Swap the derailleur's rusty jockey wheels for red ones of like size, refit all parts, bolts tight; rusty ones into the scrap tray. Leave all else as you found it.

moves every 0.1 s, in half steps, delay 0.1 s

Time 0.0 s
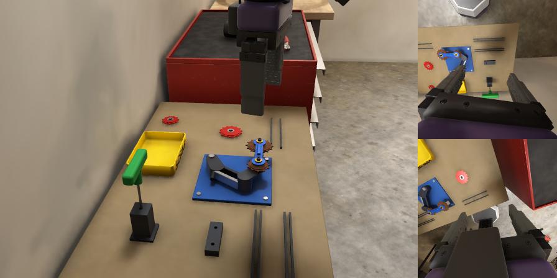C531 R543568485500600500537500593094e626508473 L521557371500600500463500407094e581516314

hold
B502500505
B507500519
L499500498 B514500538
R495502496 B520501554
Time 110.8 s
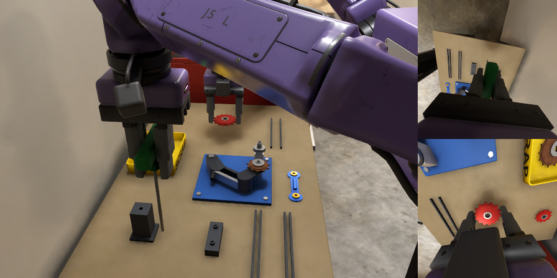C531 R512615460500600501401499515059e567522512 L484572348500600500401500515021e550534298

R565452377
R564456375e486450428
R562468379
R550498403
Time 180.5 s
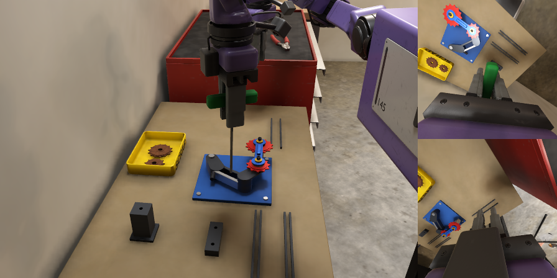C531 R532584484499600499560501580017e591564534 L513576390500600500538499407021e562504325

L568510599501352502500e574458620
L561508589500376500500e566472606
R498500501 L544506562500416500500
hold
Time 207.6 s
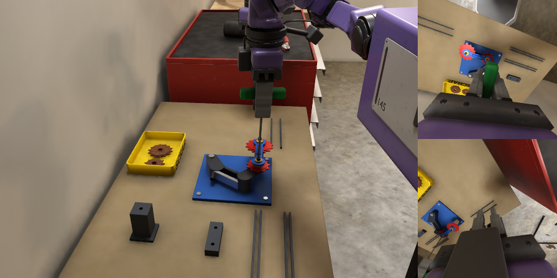C531 R532584485500600500559500581017e591564534 L527583410499600499489499401021e558505336

L502500499502666499500e434574462
L499500498500666497500
L500500500500666497500e440578472
L500500500500668497500
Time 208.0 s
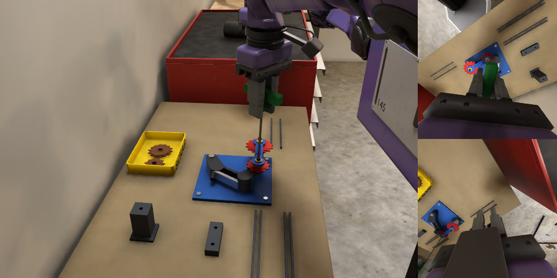C531 R532584485500600500559500581017e591564534 L527584409499600500417499444022e549515330

L500500500502668499500e449580481
L500500500502662499500
L502500499502630499500e466564491
L502500499502590499500
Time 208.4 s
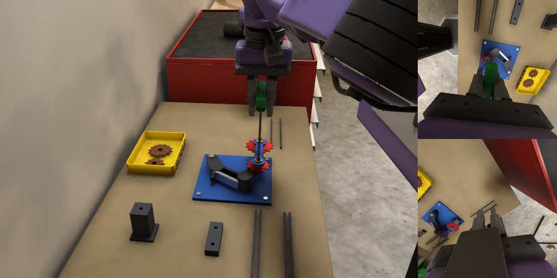C531 R532584485500600500559500581017e591564534 L526584409500600499403500525022e541526327

L502500499502558499500
L502500499502542499500
L500500500502536499500
L500500500502534499500
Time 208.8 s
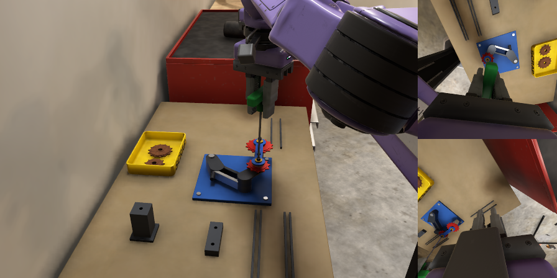C531 R532584485500600500559500581017e591564534 L526584409500600500420500560022e538532326

L500500500502534499500e490522500
L500500500502536499500
L500500500502536499500
L500500500502536499500
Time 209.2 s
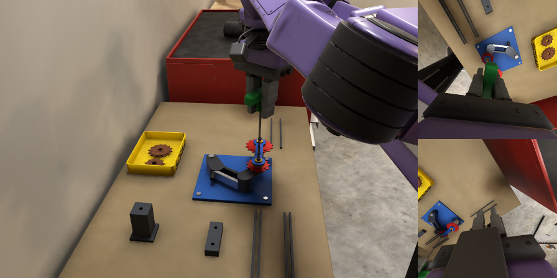C531 R532584485499600500559500581017e591564534 L526584409500600500430500571022e537534326

L500500500502534499500
L500500500502536499500
L500500500502550499500e488530501
L500500500502566499500
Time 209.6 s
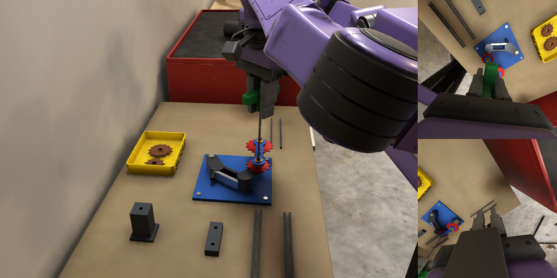C531 R532584485499600500559500581017e591564534 L526584409500600500442500581022e537536326

L500500500502574499500
L500500500502570499500
L500500500502556499500e489530506
L500500500500544497500
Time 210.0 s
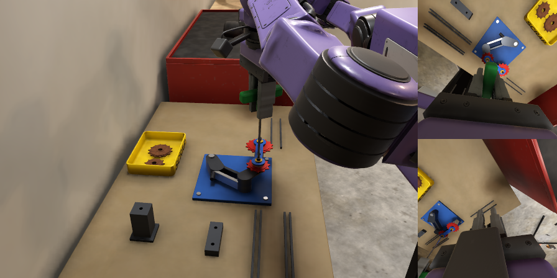C531 R532584485499600500559500581017e591564534 L526584409499600500469500595022e535540327

L500500500500534497500
L500500500502530499500
L500500500500528500500
L500500500500526500500
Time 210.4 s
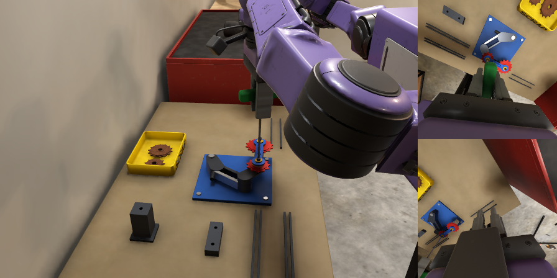C531 R532584485499600500559500581017e591564534 L526584409500600500486500599023e534543327

L500500500500526500500
L500500500500526500500
L500500500500526500500e495518506
L500500500500526500500
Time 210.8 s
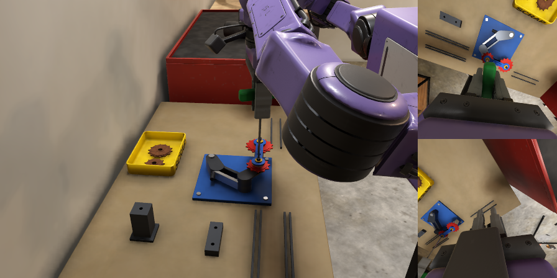C531 R532584485499600500559500581017e591564534 L526584409500600500496500600023e534544327

L500500500500526500500
L500500500500528500500
L500500500500538497500
L500500500500550497500
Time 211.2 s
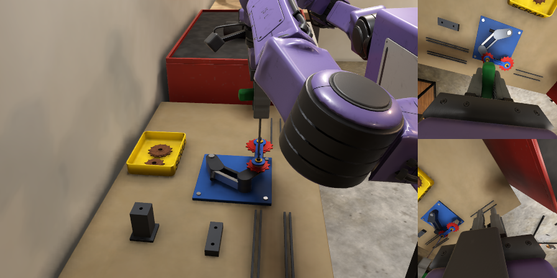C531 R532584485499600500559500581017e591564534 L526584409499600500506500600024e533546327

L498500501500558497500
L498500501500562500500e493530510
L500500500500496500500
hold
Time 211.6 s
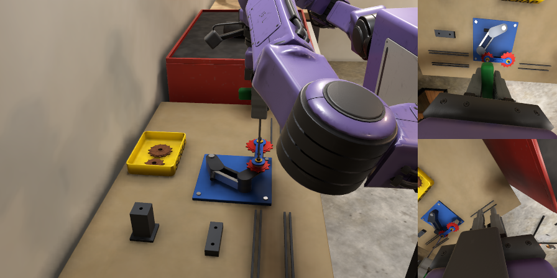C531 R532583485499600500559500581017e591564534 L526584409500600500528500596027e532549328

hold
L502500499500496500500
hold
L500500500500504500500
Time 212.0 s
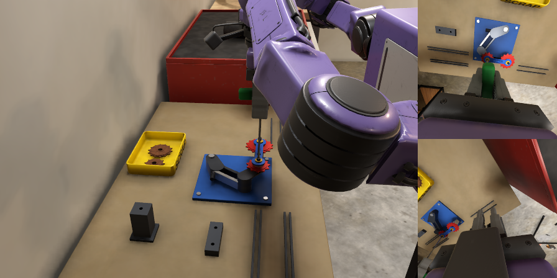C531 R532584485500600500559500581017e591564534 L526584409500600500519500598024e533547328

L500500500500484500500
L500500500500464500500e504482499
L500498500500462500500
hold
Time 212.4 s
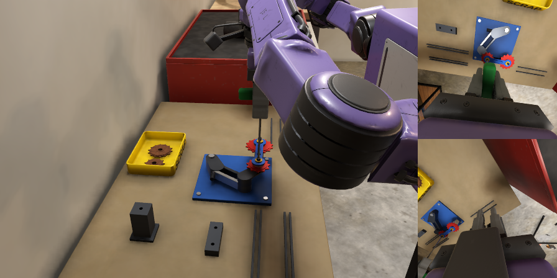C531 R532584485500600500559500581017e591564534 L526584409500600500512500599023e533546327

L500492500
L500486500500494500500
L501480502500478500500e507476502
L502478503500450500500e511464502
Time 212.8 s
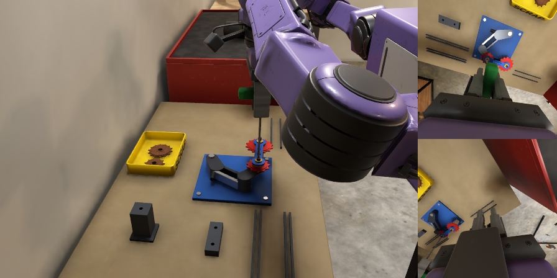C531 R532584485500600500559500581017e591564534 L526583409500600500500500600022e534544327

L502478506500412500500e518446504
L503478510500378500500e526430505
L504482515500356500500e532420513
L503486520500344500500e539416519
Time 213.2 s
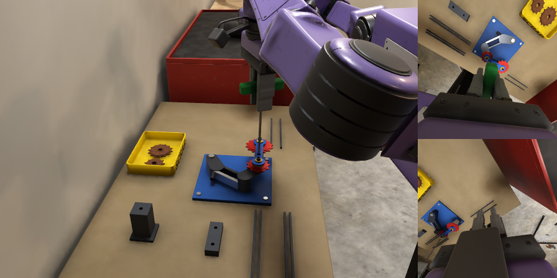C531 R532584485500600500559500581017e591564534 L526580410500600500465500594022e536537328

L504492522500340500500e541418525
L503494525500340500500e544420529
L503498525500340500500e547424533
L503498525501340502500e552428536
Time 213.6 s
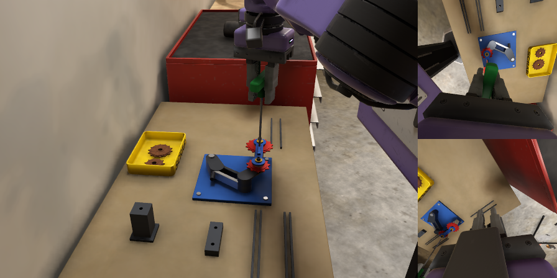C531 R532584485500600500559500581017e591564534 L527578413500600500408500538022e542524331

L503500525501338502500e555430541
L503498525501338502500e559434546
L503498525500338500500e563438551
L503498525500338500500e565444554
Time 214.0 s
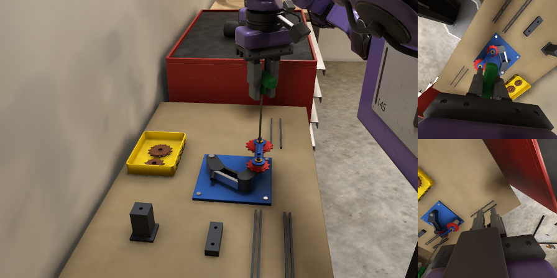C531 R532584485500600500559500581017e591564534 L527578417500600500410500456022e550513337

L502498526501338502500e567448557
L503500525501338502500e570454560
L503500525501340502500e569460563
L503500525501340502500e561470559
